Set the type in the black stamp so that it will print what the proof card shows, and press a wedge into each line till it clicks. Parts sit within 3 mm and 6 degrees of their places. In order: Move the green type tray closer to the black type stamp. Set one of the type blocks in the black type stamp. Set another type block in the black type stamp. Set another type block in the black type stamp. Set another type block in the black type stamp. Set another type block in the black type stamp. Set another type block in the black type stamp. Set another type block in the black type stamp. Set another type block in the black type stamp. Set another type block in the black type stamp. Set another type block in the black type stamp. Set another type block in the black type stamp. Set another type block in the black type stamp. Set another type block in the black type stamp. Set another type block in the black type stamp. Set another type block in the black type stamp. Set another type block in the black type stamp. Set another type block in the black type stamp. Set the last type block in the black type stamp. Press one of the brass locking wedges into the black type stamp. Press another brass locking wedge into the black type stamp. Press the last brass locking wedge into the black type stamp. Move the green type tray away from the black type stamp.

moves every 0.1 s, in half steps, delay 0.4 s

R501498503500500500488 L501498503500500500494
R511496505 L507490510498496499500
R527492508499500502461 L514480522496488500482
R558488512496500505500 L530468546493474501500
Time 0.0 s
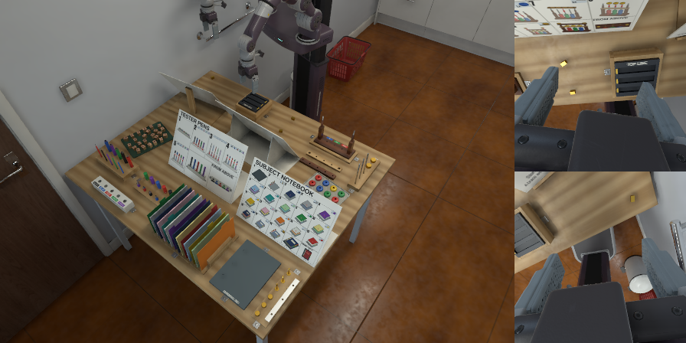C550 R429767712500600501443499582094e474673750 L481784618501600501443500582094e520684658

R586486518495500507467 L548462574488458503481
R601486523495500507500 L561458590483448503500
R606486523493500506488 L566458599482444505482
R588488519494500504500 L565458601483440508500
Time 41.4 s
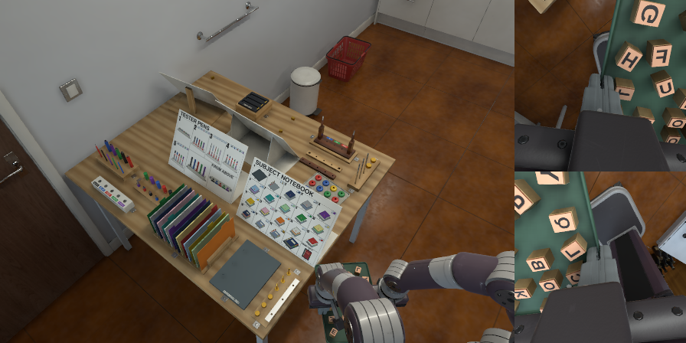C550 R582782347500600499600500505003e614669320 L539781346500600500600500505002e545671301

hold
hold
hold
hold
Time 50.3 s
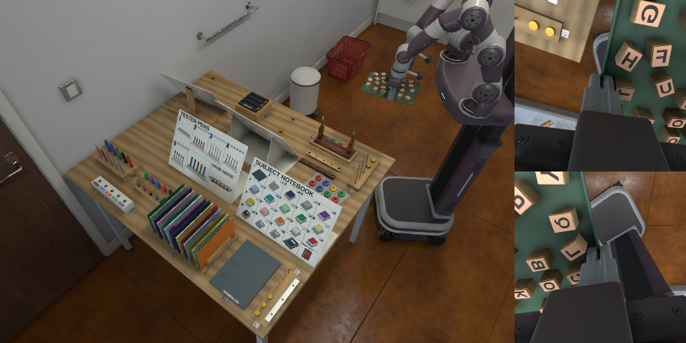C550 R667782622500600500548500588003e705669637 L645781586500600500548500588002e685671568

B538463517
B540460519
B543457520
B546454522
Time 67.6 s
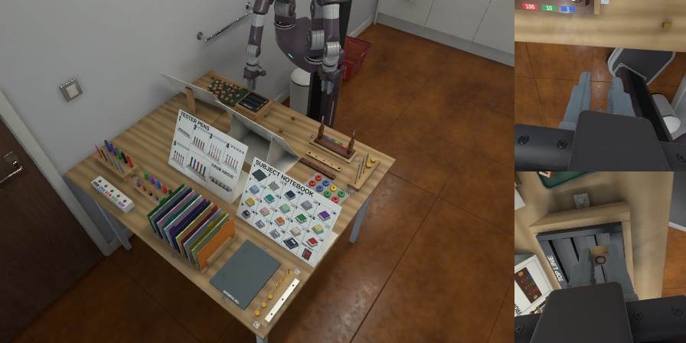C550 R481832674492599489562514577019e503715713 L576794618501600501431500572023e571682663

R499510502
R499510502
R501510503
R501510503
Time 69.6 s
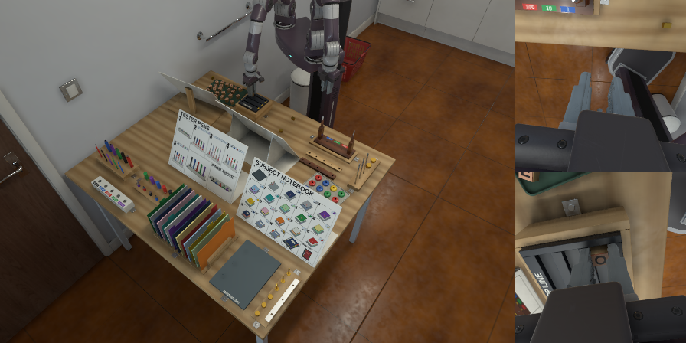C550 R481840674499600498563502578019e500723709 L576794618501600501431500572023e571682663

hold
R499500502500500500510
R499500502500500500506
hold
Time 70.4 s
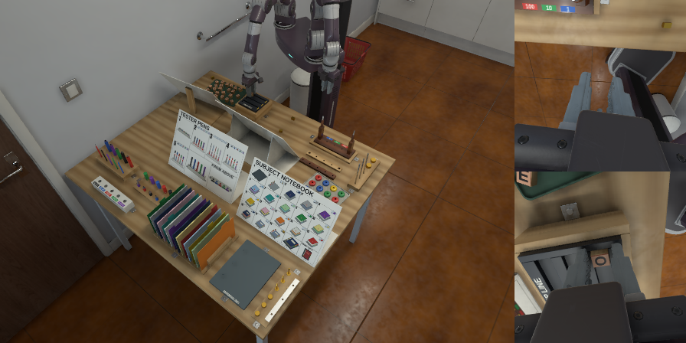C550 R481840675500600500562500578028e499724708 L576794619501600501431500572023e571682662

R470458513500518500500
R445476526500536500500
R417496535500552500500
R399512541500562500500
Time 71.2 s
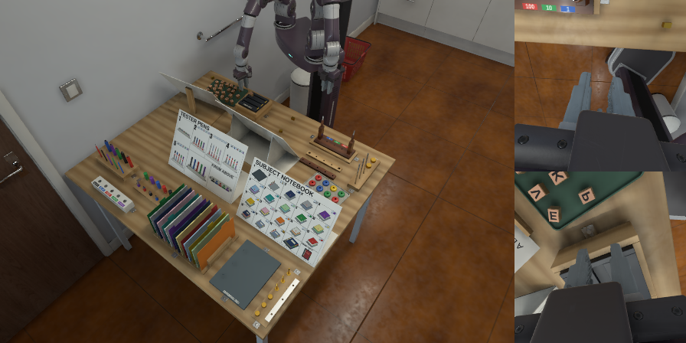C550 R467833680500600500582500557025e494720714 L576793619501600501431500572023e571682662

R398524542501564503500
R411522537499558502500
R439522525499538502500
R468520514501520503500
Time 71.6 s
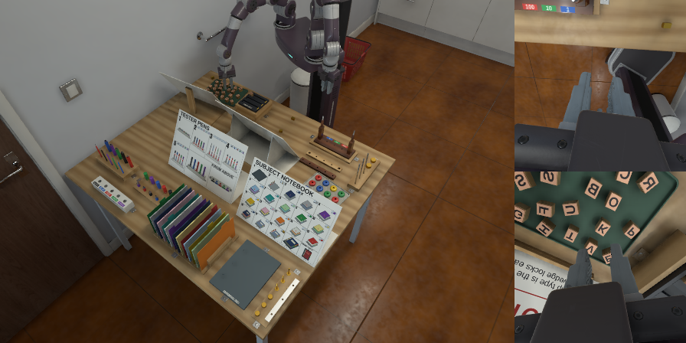C550 R445838688501600500599499512025e480727719 L576794618501600501431500572023e571682662

R489512506501508503500
hold
R501500503499500502500
hold
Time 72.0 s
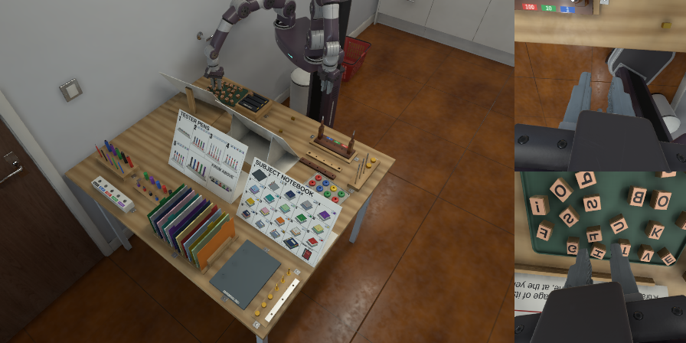C550 R429843694501600500597499478025e471737724 L576793619501600501431500572023e571682662

hold
R500514500
R500530500
R502536501
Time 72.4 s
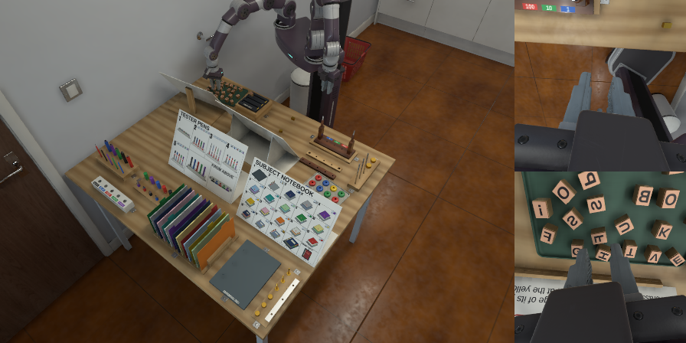C550 R429844695500600500597500475025e470739724 L576794619501600501431500572023e571682662

R502532501
R502526501
R501520503
R501510503
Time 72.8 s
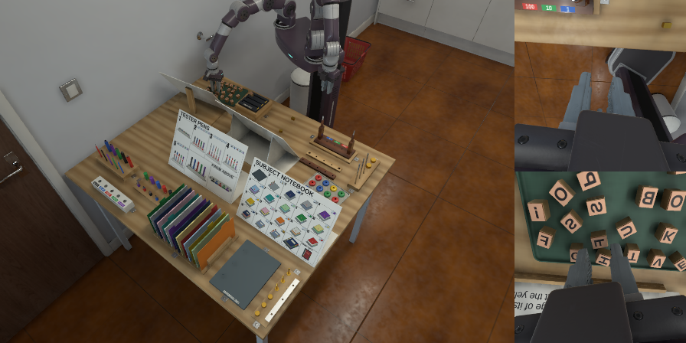C550 R428848695500600500597500476025e469742724 L576794619501600501431500572023e571682662

R501502503500500500488
hold
hold
hold
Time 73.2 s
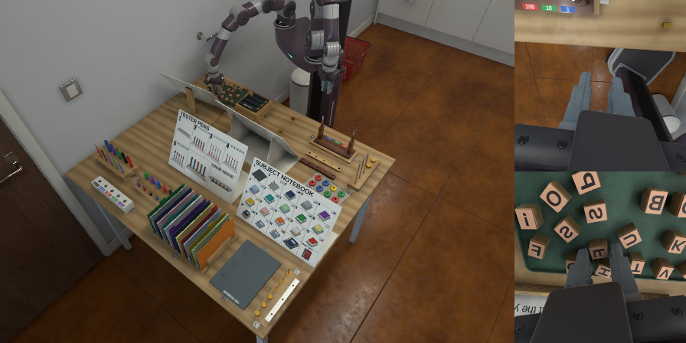C550 R428854695500600500597500476025e469746723 L576794619501600501431500572023e571682662

R501496503499500502493
R501484503499500502504
R502470501
R502456501
R504446502
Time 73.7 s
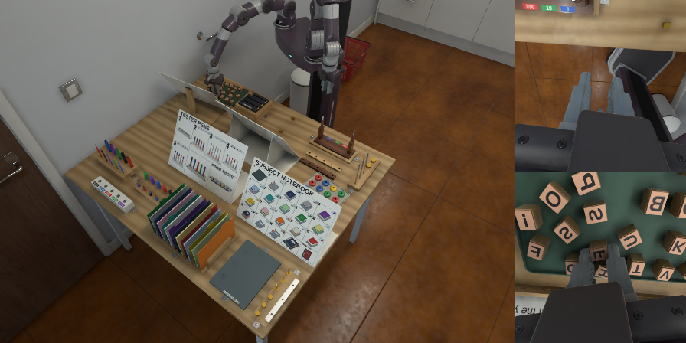C550 R429854695500600500597500476019e469747723 L576794619501600501431500572023e571682662

R518442495498490499500
R536446488498480499500
R566456475499464502500
R590466465498450505500
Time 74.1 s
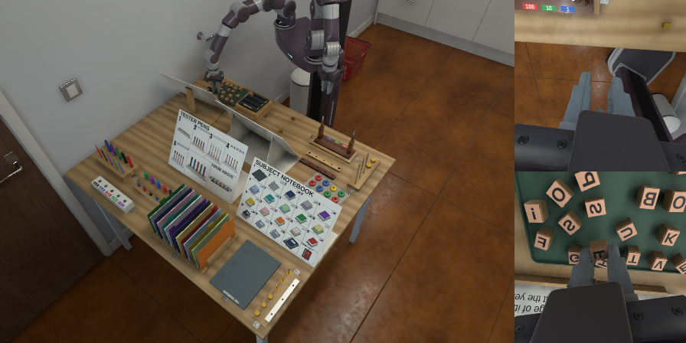C550 R429849694499600500597501476019e469742723 L576794619501600501431500572023e571682662

R603472460496442505500
R606472459496440505500
R604474458498440505500
R606476459498440505500
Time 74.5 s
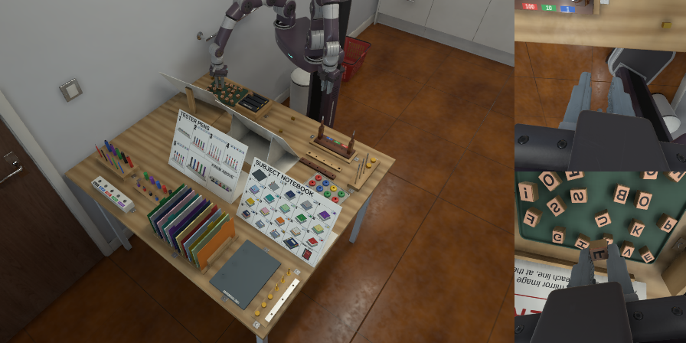C550 R438837690498600498600502494019e475731723 L576793619501600501431500572023e571682662

R606482457498440505500
R606488457497440507500
R603496460499444508500
R592506466499450506500
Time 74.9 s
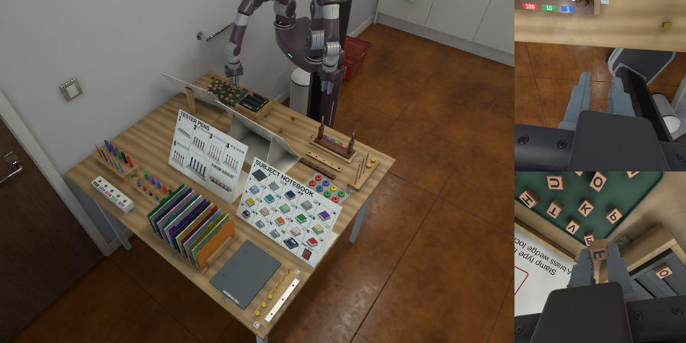C550 R459832681494600494593507536019e488720718 L576794618501600501431500572023e571682662

R561518477498466504500
R529526489497484501500
R510520498
R502508501500498500500
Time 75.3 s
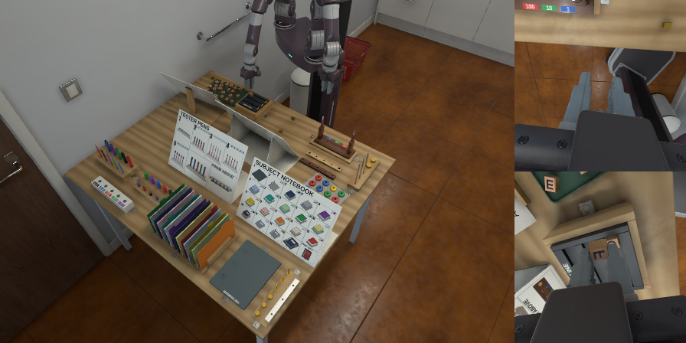C550 R480830673491599491571513570019e502715714 L576794618501600501431500572023e571682662

hold
hold
hold
R499504502
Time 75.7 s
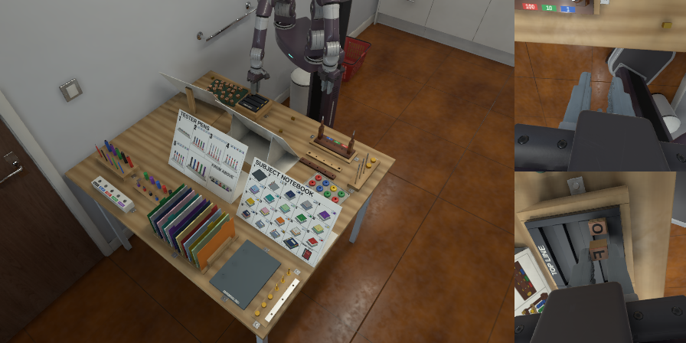C550 R486834670492599489562514577019e506718710 L576793619501600501431500572023e571682663

R498508504
R498510504
R498510504
R500510504
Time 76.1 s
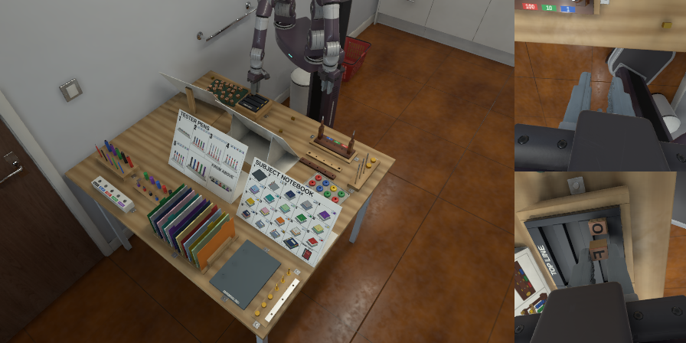C550 R486834670491599489562514578019e506718710 L576794619501600501431500572023e571682662

R501510503
R501508503
R502504505
R502502505501500498500
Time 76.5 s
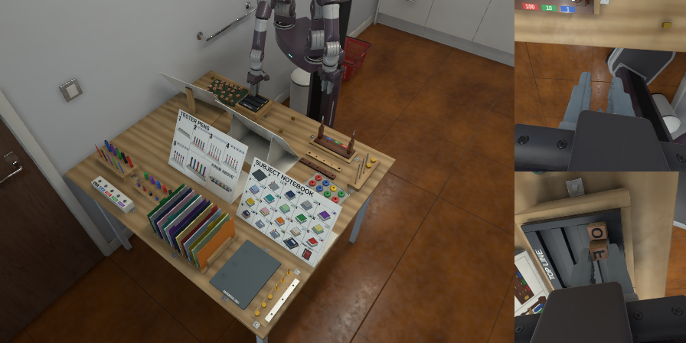C550 R486837670492599489562514578019e505720709 L576794619501600501431500572023e571682662

R500504504507500494500
R501506503513498490500
R502506501514498489500
R500506500511500490500
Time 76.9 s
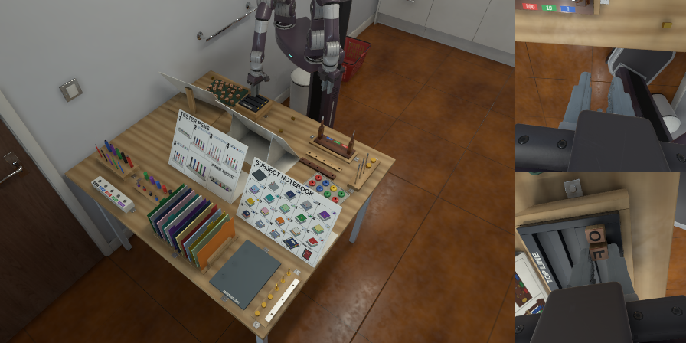C550 R486838671491599489562514578019e505721709 L576794619501600501431500572023e571682662

R498504504507500494500
R496502505
R496500505500500500500
hold
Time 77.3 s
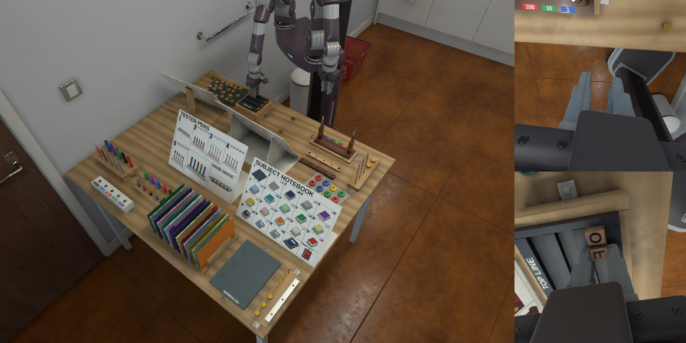C550 R486840670498600498562503579019e503723707 L576794618501600501431500572023e571682663

hold
hold
R499500502500500500510
R499500502500500500506
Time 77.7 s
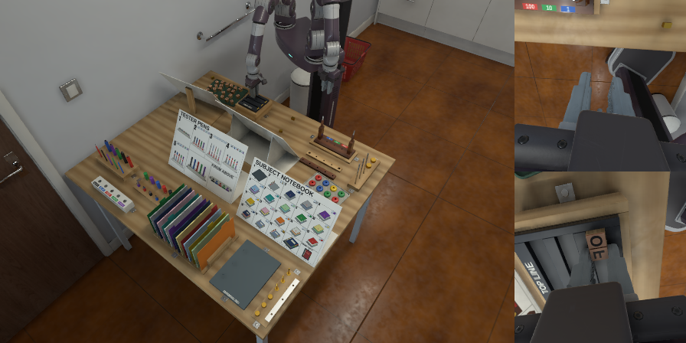C550 R485840671500600500562500579019e502725706 L576794619501600501431500572023e571682663

R499500502
hold
R501488503
R501464503
R488454508497492501500
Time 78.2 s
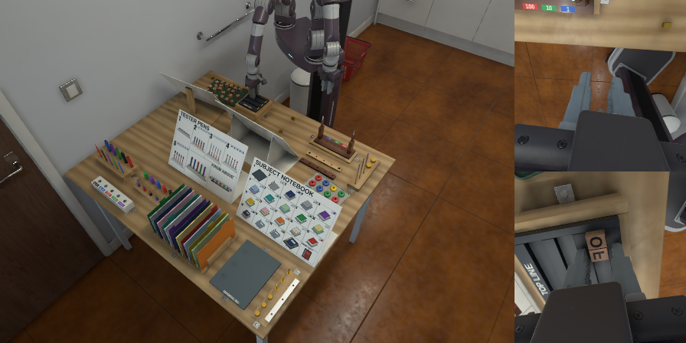C550 R485840671500600501562499579025e502725706 L576794619501600501431500572023e571682663

R460462522500478500497
R427480536500462500500
R400496548500446500500
R386510555500438500500
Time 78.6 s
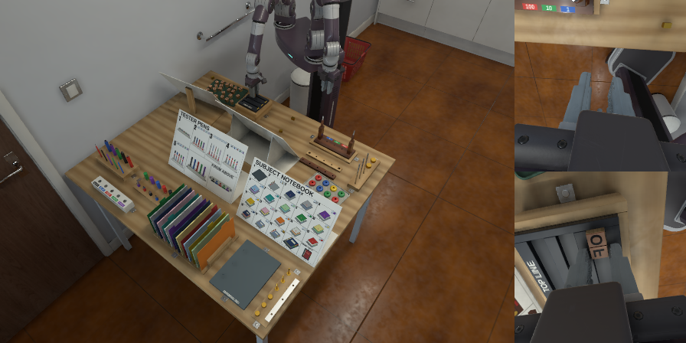C550 R485837671500600500562500579025e502723707 L576794618501600501431500572023e571682663

R383516557501436503500
R382520559501434503500
R383520557499434502500
R380520558499434502500
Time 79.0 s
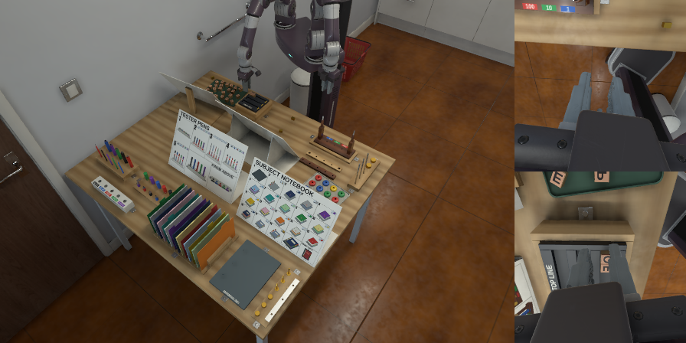C550 R472832677500600500540500592022e495720713 L576793619501600501431500572023e571682663

R380520558498434504500
R385520558500436504500
R388520555501438503500
R403520547501446503500
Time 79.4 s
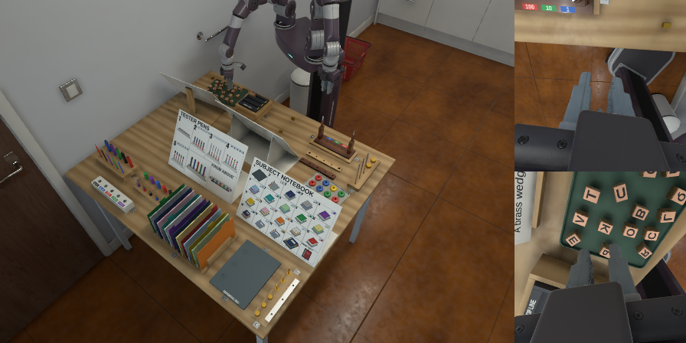C550 R448836689501600500494500600022e480726720 L576794618501600501431500572023e571682662

R433522534499462502500
R462518521498478504500
R485510509
R497500503501498503500
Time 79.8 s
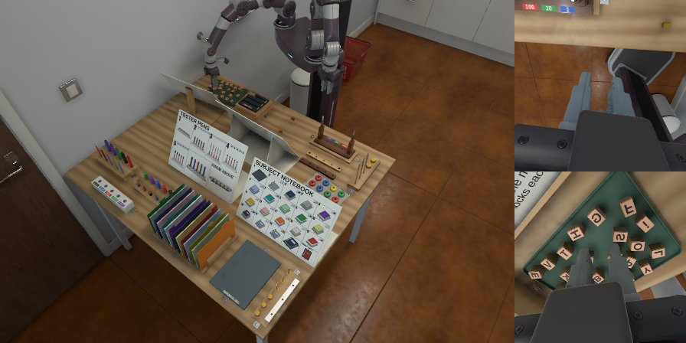C550 R424841700501600500451501587022e468737728 L576793619501600501431500572023e571682662

hold
hold
R502516501
R502530501500498500500
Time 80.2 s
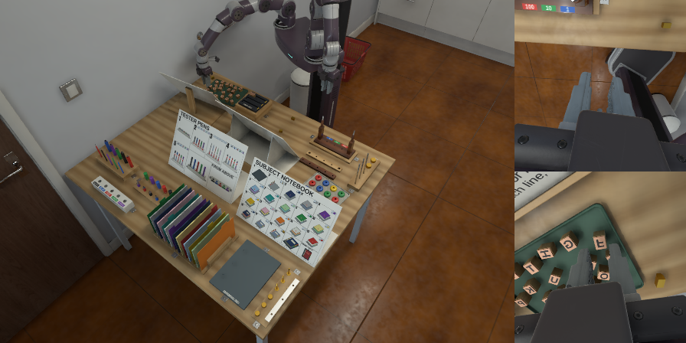C550 R414844705501600499435501576022e463745731 L576793619501600501431500572023e571682662

R501536503
R501530503499498502500
R501526503
R502520501
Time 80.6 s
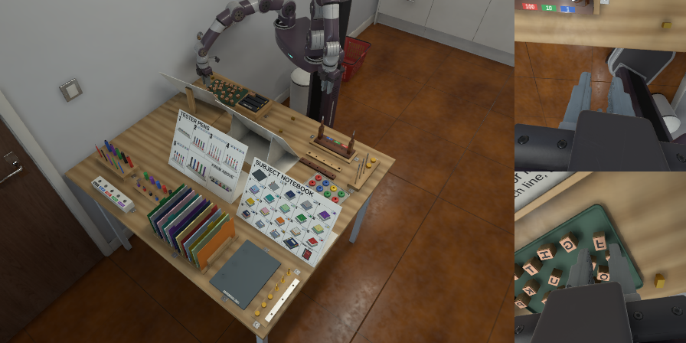C550 R414844705500600500435500576022e463746731 L576794619501600501431500572023e571682662

hold
R502502501500500500487
R501498503
hold
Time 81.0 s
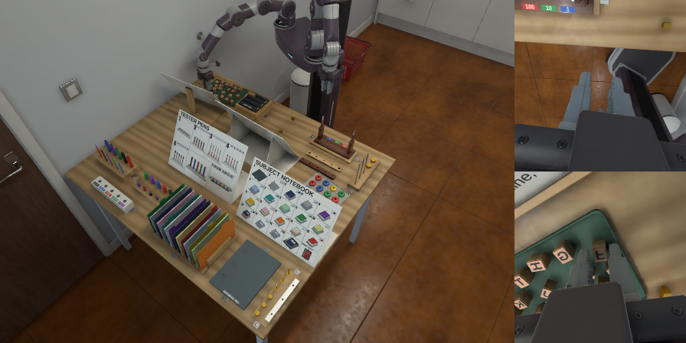C550 R414852705500600500434500575022e462752730 L576793619501600501431500572023e571682662

hold
R502496501
R502484501500500500504
R501470503
